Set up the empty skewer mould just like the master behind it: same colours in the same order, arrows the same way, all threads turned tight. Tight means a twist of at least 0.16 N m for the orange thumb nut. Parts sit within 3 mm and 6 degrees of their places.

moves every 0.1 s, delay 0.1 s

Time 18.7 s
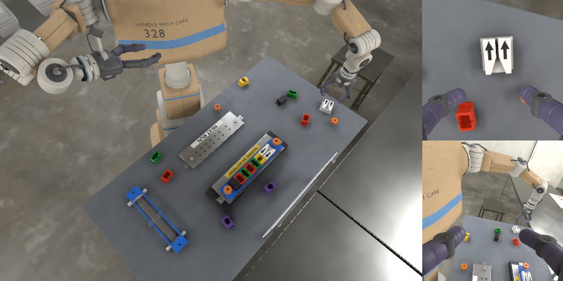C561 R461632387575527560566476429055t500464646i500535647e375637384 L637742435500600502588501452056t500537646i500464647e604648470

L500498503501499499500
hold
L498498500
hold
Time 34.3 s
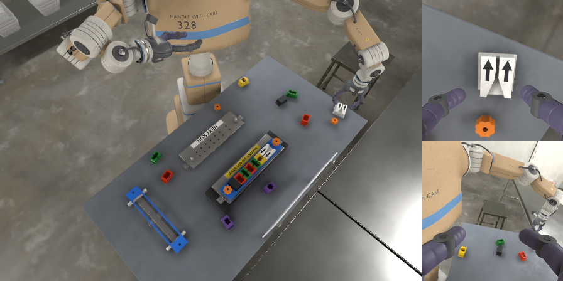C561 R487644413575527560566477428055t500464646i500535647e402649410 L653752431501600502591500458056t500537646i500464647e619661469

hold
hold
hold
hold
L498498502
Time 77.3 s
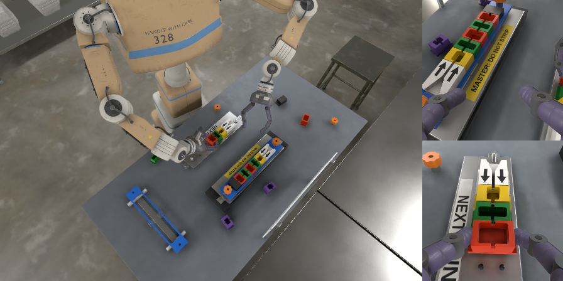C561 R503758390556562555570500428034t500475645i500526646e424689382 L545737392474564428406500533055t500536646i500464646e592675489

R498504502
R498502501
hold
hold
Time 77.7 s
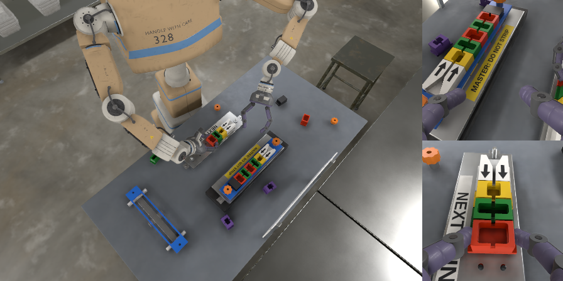C561 R503760390556562555570500428034t500475645i500525646e425689383 L545737392474564428406500533055t500536646i500464646e592675489

Rt500525490i500464483
R498499501501500500500t500509498i500486497
Rt500499500i500501500
Rt500497500i500503500
Rt500496500i500505500
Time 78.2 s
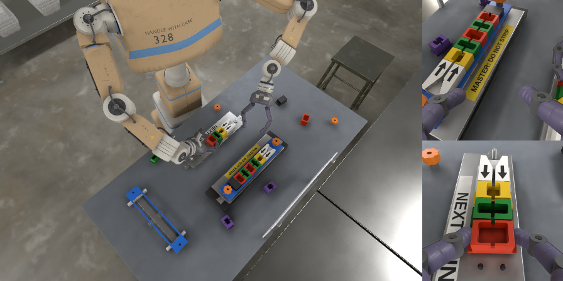C561 R503760390556562555570500428038t500472646i500527646e426689383 L545737392474564428406500533055t500536646i500464646e591675489

R497497502500501500500t500498500i500502500
R491487501500504500500t500493500i500507500
R483477499500508500500
R474477497499514500500
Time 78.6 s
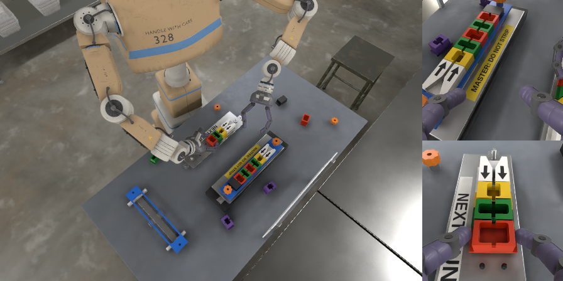C561 R500756390559562552565501424051t500466645i500533646e415691381 L546737392474564428406500533055t500536646i500464646e592675489

R468482495499518500500e434512501
R466488495500519500500
R467492495501519500500t500500501
R467495495500519500500
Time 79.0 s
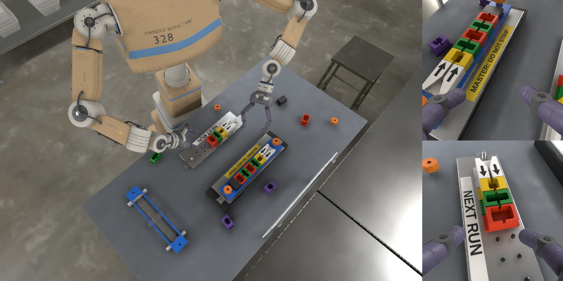C561 R488751387569563535545500411055t500464645i500535646e388696384 L545737392474564428406500533055t500536646i500464646e591675489

R466497495500519500500
R466498496500519500500
R466499495500518500500
R467499495500518500500
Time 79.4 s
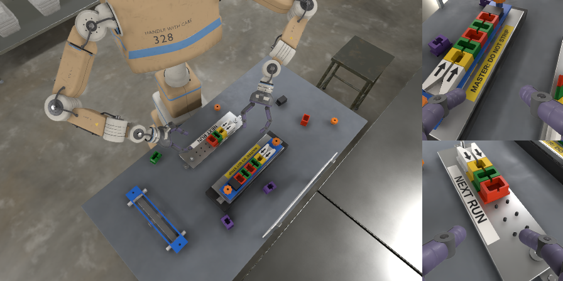C561 R472750384576564512515500401055t500464646i500535646e367695393 L545737392474564428406500533055t500536646i500464646e591675489

R468499495500519500500
R467499495500520500500
R467499495500520500500
R467500495500519500500
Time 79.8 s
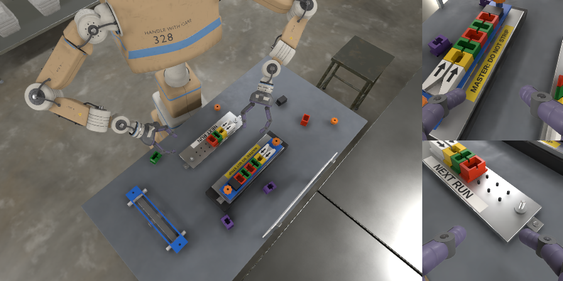C561 R460750381576564493490500400055t500464646i500535646e353689401 L545737392474564428406500533055t500536646i500464646e591675489

R467500494499519500500
R467501494499520500500
R468503495500519500500
R472506495500518500500
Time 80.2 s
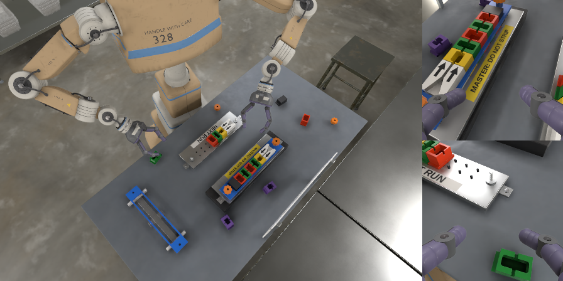C561 R444751377570565470460501408055t500464646i500535646e344681407 L545737392474564428406500533055t500536646i500464646e591675489

R478508496500515500500
R487506498500510500500
hold
hold
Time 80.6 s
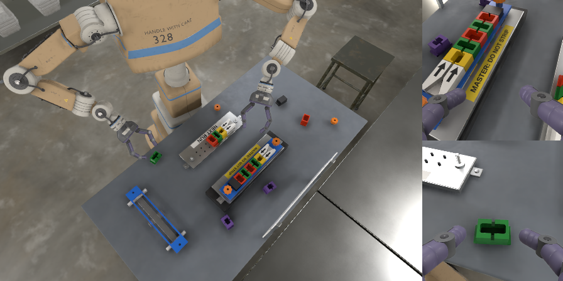C561 R438754376565565460447501415055t500464646i500535646e343681409 L545737392474564428406500533055t500536646i500464646e591675489

hold
R505508499499499501500
R509517497t500501500e509520500
R510518496t500507499i500491499
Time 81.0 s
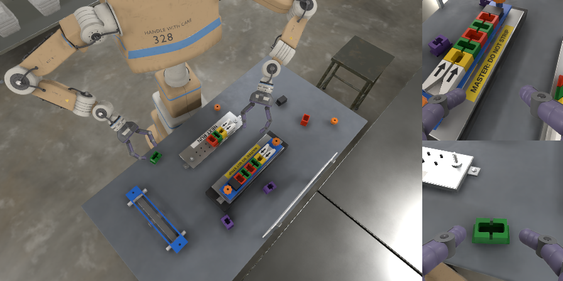C561 R439756375564565460447500415055t500464646i500535646e344685410 L545737392474564428406500533055t500536646i500464646e591675489

R508514496t500505500i500496501
R505509499t500505500i500496501
R502504500t500505500i500496501
Rt500505500i500495500
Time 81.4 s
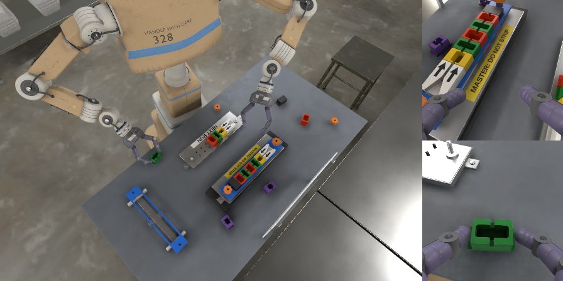C561 R442762374565565460448500415044t500470646i500531647e347690410 L545737392474564428406500533055t500536646i500464646e591675489

R500499501t500505500i500494500
Rt500502500i500496499
Rt500514496i500478493
R500499501t500526489i500462482
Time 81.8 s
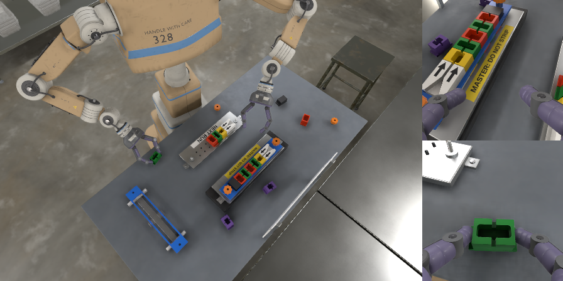C561 R442762373564565460447500415038t500473646i500528647e347690410 L545737392474564428406500533055t500536646i500464646e591675489

Rt500533484i500454475
R500499501
Rt500533485i500454475
R499499501t500532485
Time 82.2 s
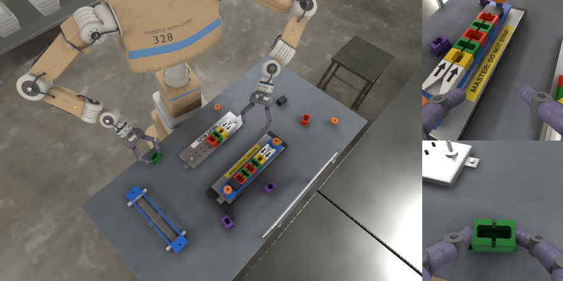C561 R442763373564565460447500415034t500475645i500526646e347690410 L545737392474564428406500533055t500536646i500464646e591675489

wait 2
R500499501
R503493501500498500500
R507481502500494500500
R512473503500489500500
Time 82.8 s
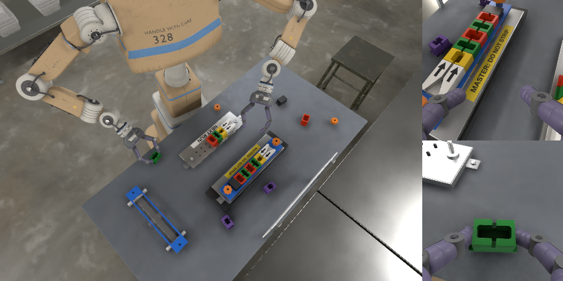C561 R444758374567565464452500412034t500475645i500526646e347688409 L545737392474564428406500533055t500536646i500464646e591675489

R516472504500484500500
R519476504500481500500
R522482505500480500500
R526487505500480500500
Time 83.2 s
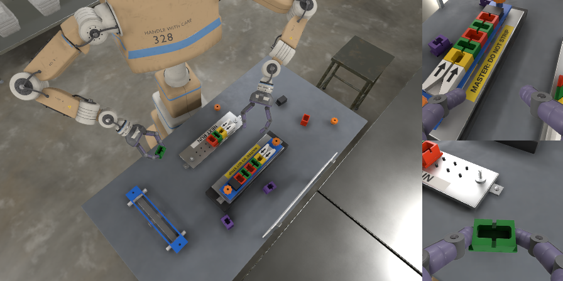C561 R452750375573565480474499403034t500475645i500526646e349685403 L545737392474564428406500533055t500536646i500464646e591675489

R529491506500481500500
R530494506500480500500
R530496507501480500500
R529498506501481500500
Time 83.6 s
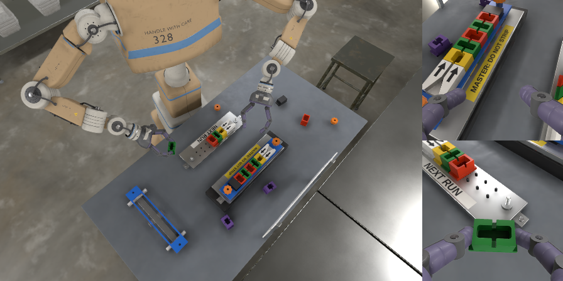C561 R464748378576565501502500400034t500475645i500526646e360691395 L545737392475565428406500533055t500536646i500464646e591675489

R529498507500481500500
R529498506500481500500
R530499506500481500500
R531499506500480500500
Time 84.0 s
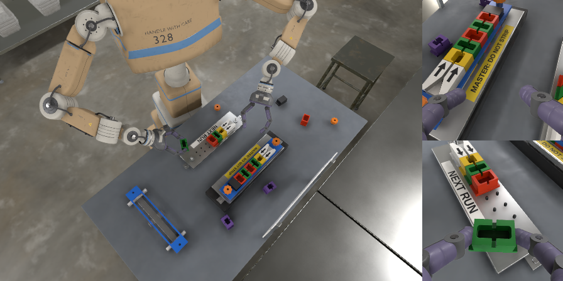C561 R479748381572565526534500406034t500475645i500526646e377694387 L545737392475565428406500533055t500536646i500464646e591675489

R530499506499481500500
R530500506499481500500
R530502507500481501500
R529504507500481501500
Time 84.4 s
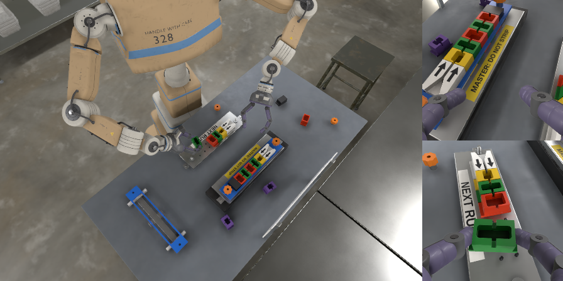C561 R490749383563564543556500417034t500475645i500526646e400691380 L545737392475564428406500533055t500536646i500464646e591675489

R525508506500483500500
R518507503499487500500
R507502501
hold
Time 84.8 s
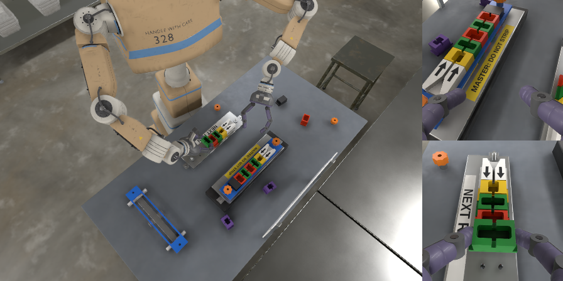C561 R498752385554565554570500429034t500475645i500526646e420685379 L546737392474564428406500533055t500536646i500464646e592675489

hold
hold
hold
hold
hold
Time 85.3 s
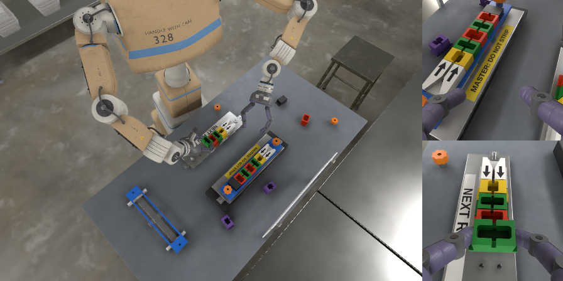C561 R497752384554565553570500429034t500475645i500526646e419685379 L545737392474564428406500533055t500536646i500464646e592675489

R497498502
hold
hold
hold
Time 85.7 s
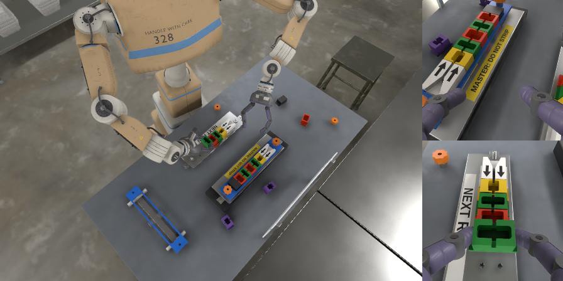C561 R497752385554565553570500429034t500475645i500526646e419686379 L545737392474564428406500533055t500536646i500464646e592675489

R499504502
R499510503
R500512503
R500510503
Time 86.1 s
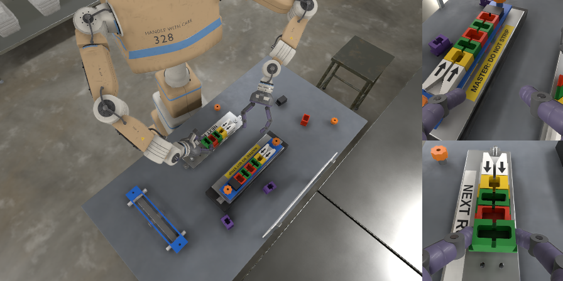C561 R497755385554565553570500429034t500475645i500526646e421687380 L545737392474564428406500533055t500536646i500464646e592675489

R499508503
R499506503
R499505502
R499505502
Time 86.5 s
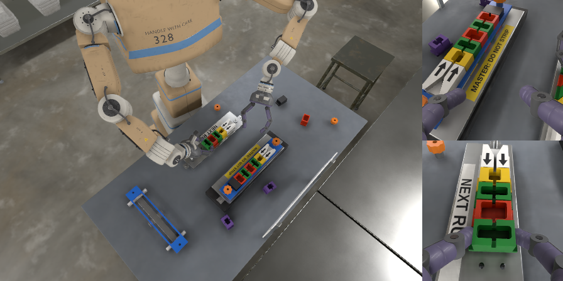C561 R498759385554565553570500429034t500475645i500526646e423688382 L545737392474564428406500533055t500536646i500464646e592675489

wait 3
Rt500525490i500463484
Rt500509498i500486497
Rt500499500i500501500
Rt500497500i500503500
Rt500496500i500505500
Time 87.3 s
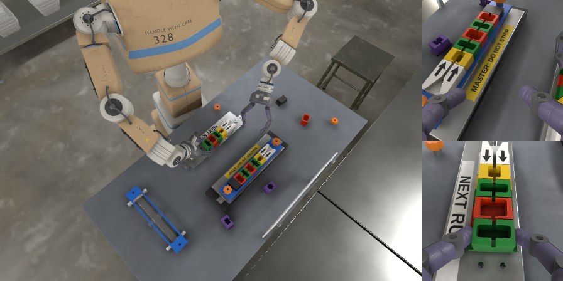C561 R498760385554565553570500429039t500473646i500528647e424688382 L545737392474564428406500533055t500536646i500464646e591675489

R498497502t500498500i500501500
R496485501501503500500t500492500i500507500
R493471499501507500500t500487500i500512500
R489462496500511500500t500488500e451503492
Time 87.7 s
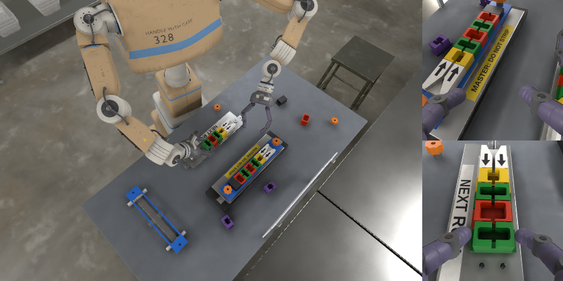C561 R497755385557565551567500425053t500465646i500535647e417689380 L546737392474564428406500533055t500536646i500464646e592675489

R485460493500515499500t500492500
R481464490500517499500
R478470486500517499500
R478479486501514499500
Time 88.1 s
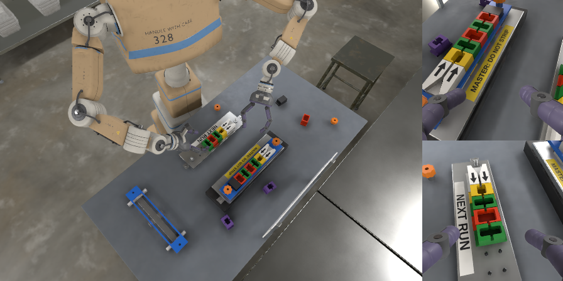C561 R490740380567565535547499412068t500457646i500542646e395690380 L545737392474564428406500533055t500536646i500464646e592675489

R481485488501511499500
R490492494
hold
R500499501500500500500
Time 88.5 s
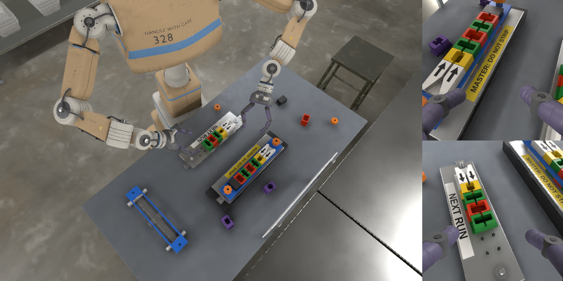C561 R485737376571564529538500408068t500457646i500542646e387690381 L545737392474564428406500533055t500536646i500464646e591675489

hold
R499499502
B500499500
B503493503
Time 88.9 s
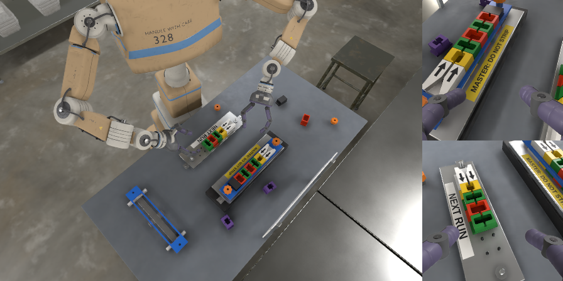C561 R485737376571565529538500407068t500457646i500542646e387690381 L545737392474564428406500533055t500536646i500464646e591675489

B508482507
B513469512
B518458516
B521450519
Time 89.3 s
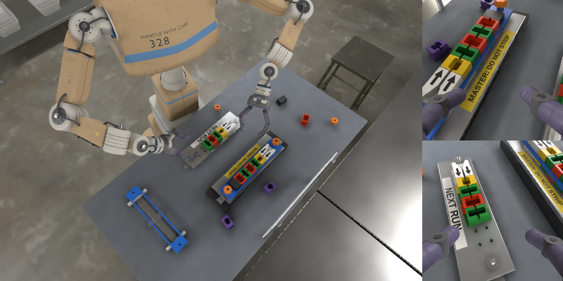C561 R479737365570565532542500409068t500457646i500542646e383690369 L539737383477564427404500530055t500536646i500464646e583675482

B524443521
B525441522
B524444521
R500498502 B522450519
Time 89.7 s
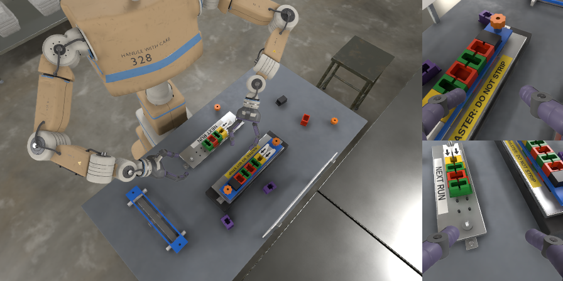C561 R471737347568564536547500412068t500457646i500542646e374690343 L530737369481565426403500524055t500536646i500464646e567675470

B519457516
B514468512
B508479507
hold
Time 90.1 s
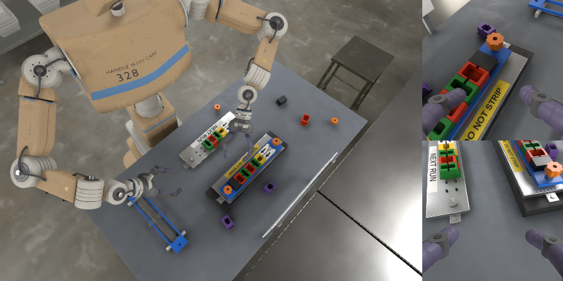C561 R467737335566564538550500413068t500457646i500542646e370690328 L525737359484565425402500521055t500536646i500464646e558675462

hold
hold
hold
hold
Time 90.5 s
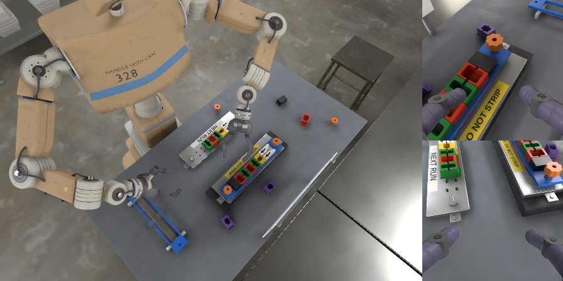C561 R467737335566565538550500413068t500457646i500542646e370690327 L525737359484564425402500521055t500536646i500464646e558675461

hold
hold
hold
hold
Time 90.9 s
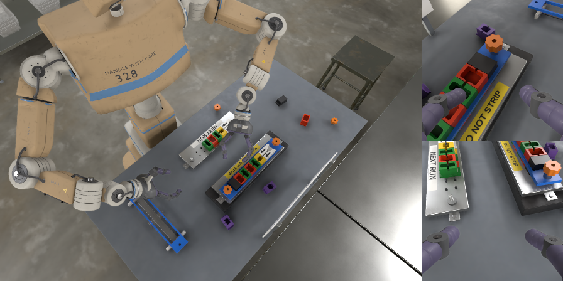C561 R467737335566564538550500413068t500457646i500542646e370690327 L525737359484564425402500521055t500536646i500464646e558675461

hold
L511500511500495500500e500506512
L523500521499489500500e501509526
L531502529499485500500e500511535
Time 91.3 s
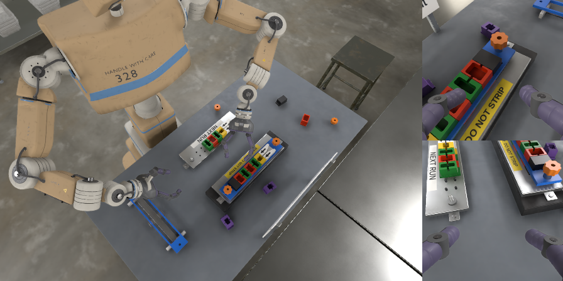C561 R467737335566564538550500413068t500457646i500542646e370690327 L530737363490564424401500513055t500536646i500464646e558677467

L536502532499483500500e498511537
L537502532499482500500e497508536
L536502531499482500500e496506534
L536502531499482499500e494506532
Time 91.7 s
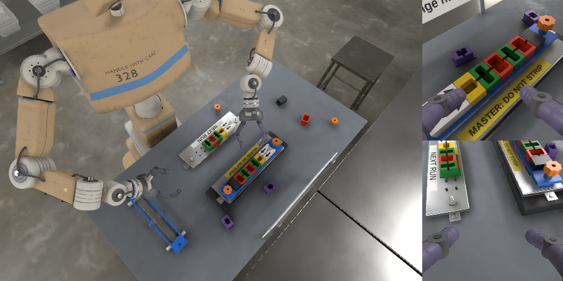C561 R467737335566564538550500413068t500457646i500542646e370690327 L548738378512563423401499484055t500536646i500464646e557680483

L537502532499482499500e493505530
L537502532499482499500e492504527
L536502531499482499500e491505525
L536502531499482499500e490507523
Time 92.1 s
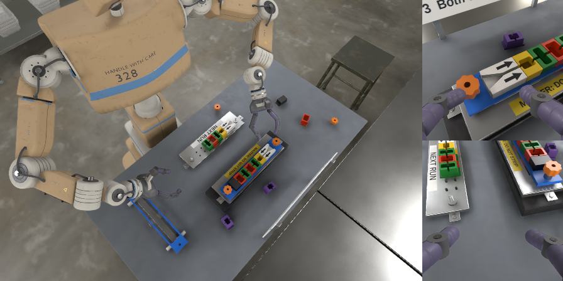C561 R467737335566565538550500413068t500457646i500542646e370690327 L565740391532562428409500459055t500536646i500464646e554681495

L536502531499482499500e490507521
L537502532499482499500e489508519
L536501531499482499500e489509515
L538502532499481499500e488512513
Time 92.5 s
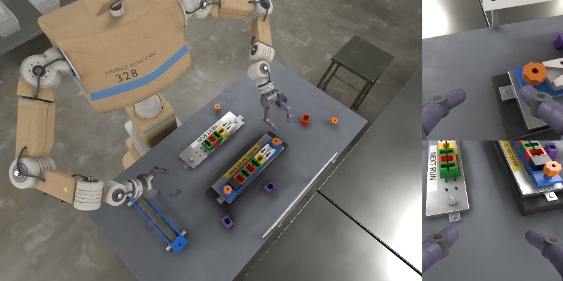C561 R467737335566565538550500413068t500457646i500542646e370690327 L582741404550561438422500437055t500536646i500464646e550684504

L537502530499482499500e489512510
L536505530499482499500e490512506
L535508529500482498500e491514503
L531514526500483498500e487523498
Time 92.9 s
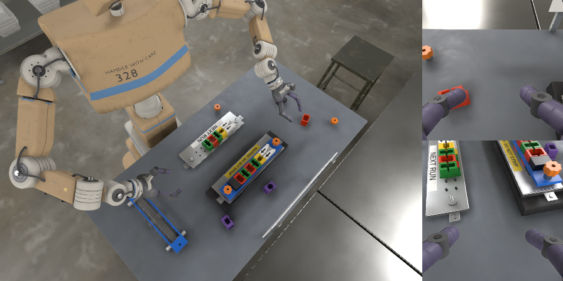C561 R467737335566565538550500413068t500457646i500542646e370690327 L596744416563560451439500421055t500536646i500464646e546688508

L525520521500484499500e483532494
L517522515500487499500e482533490
L510520509500490499500e484529489
L504510504
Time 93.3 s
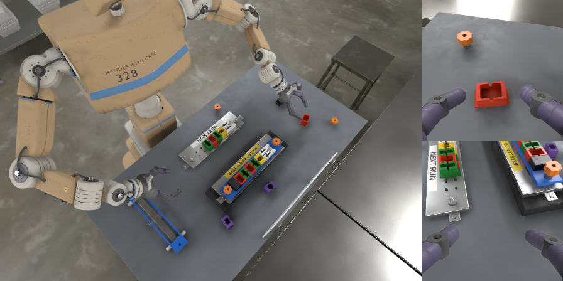C561 R467737335566565538550500413068t500457646i500542646e370690327 L605754423572560464456500410055t500536646i500464646e539700505

L499502501500498499500
hold
hold
hold
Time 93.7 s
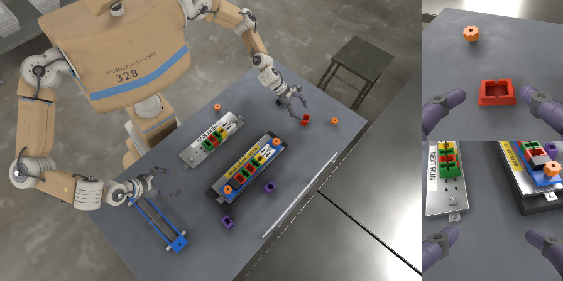C561 R467737335566565538550500413068t500457646i500542646e370690327 L605754423573559465456500410055t500536646i500464646e538701505

hold
L499498499
hold
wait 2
L503507497e495510491
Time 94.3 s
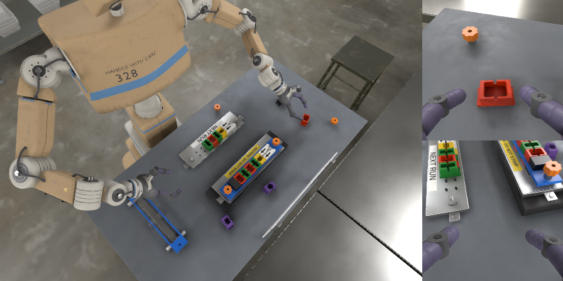C561 R467737335566565538550500413068t500457646i500542646e370690327 L605754423573559465456500410055t500536646i500464646e538701505

L508516494t500496500i500503501e490519484
L509517494t500493499i500509499e489520482
L506514495t500495500i500504500e491516485
L504508497t500495500i500505500e494510489
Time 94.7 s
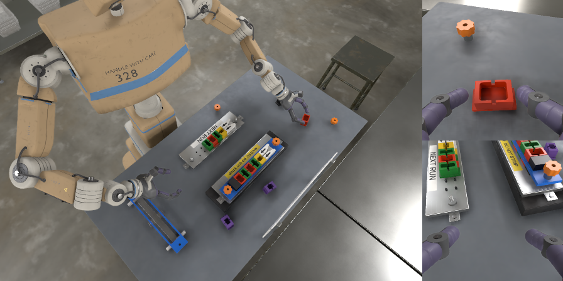C561 R467737335566565538550500413068t500457646i500542646e370690327 L609761420573559465456500410044t500531646i500470646e534709498

L501504499t500496500i500504500
Lt500495500i500504500
L499499501t500495500i500504500
Lt500494498i500508498
Lt500482494i500527491
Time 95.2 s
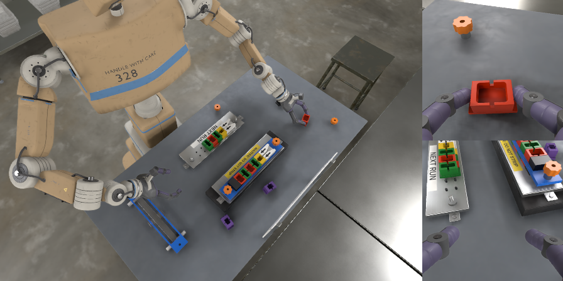C561 R467737335566565538550500413068t500457646i500542646e370690327 L610762420573559465456500410038t500527646i500472646e533710497

Lt500472487i500542479
Lt500469485i500546475
L499498501499500500500t500468485i500546475
hold
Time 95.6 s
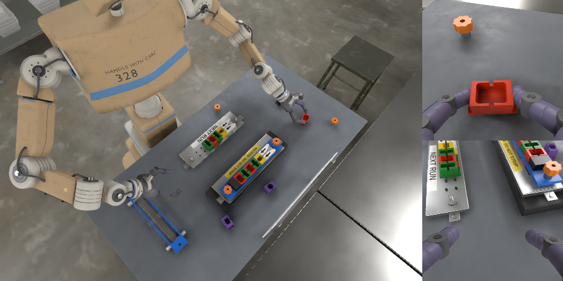C561 R467737335566565538550500413068t500457646i500542646e370690327 L610763420573559465456500410034t500525645i500474646e533710497

L499499501
hold
hold
L493484499500504500500
L487471497500508500500
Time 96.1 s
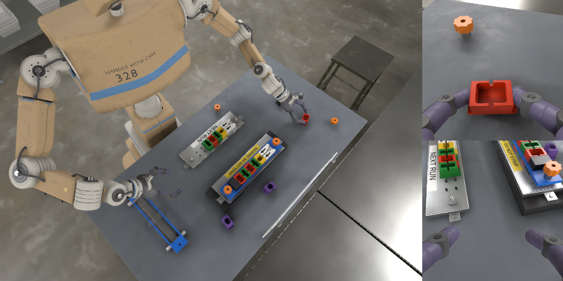C561 R467737335566565538550500413068t500457646i500542646e370690327 L608759419571559462453500412034t500525645i500474646e534709499

L480467495500512500500e501489519
L473470492500516500500e499490519
L466478490500519500500e500488519
L462486488500520500500e501487517
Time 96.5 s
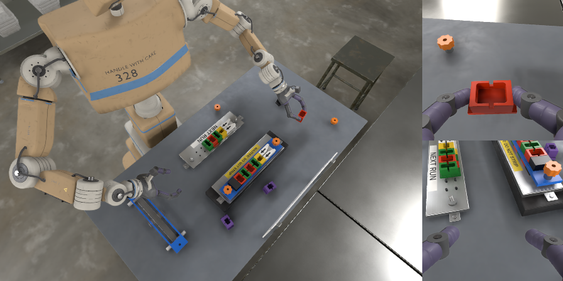C561 R467737335566565538550500413068t500457646i500542646e370690327 L596749415560559446434500425034t500525645i500474646e534704508

L461493488500519500500e501489513
L460496488500519500500e501491511
L459498487499519500500e501492509
L460498487499519500500
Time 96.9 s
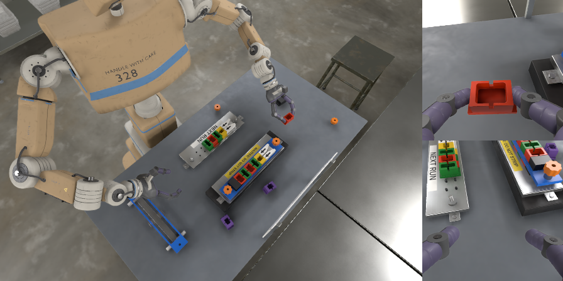C561 R467737335566565538550500413068t500457646i500542646e370690327 L581748411546559434418500443034t500525645i500474646e534700513

L460498487500519500500
L459499488500519500500
L460499488500519500500
L461498488500519500500
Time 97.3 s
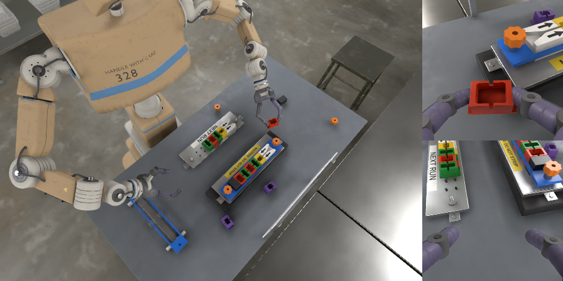C561 R467737335566565538550500413068t500457646i500542646e370690327 L564748405527559424405501467034t500525645i500474646e535698514

L461498487500518501500
L460499487500518501500
L461498487500519500500
L461498487500519500500
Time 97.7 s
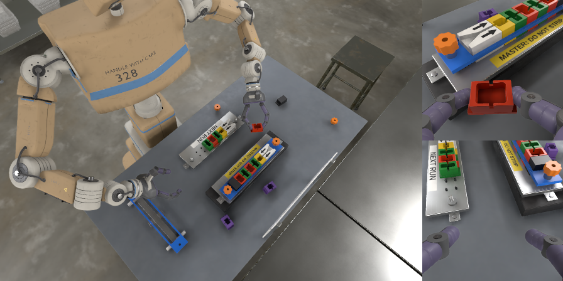C561 R467737335566565538550500413068t500457646i500542646e370690327 L547748399506559419400500493034t500525645i500474646e536698511

L460498487500519500500
L461499487500519501500
L460499487500519500500
L461498487500518500500
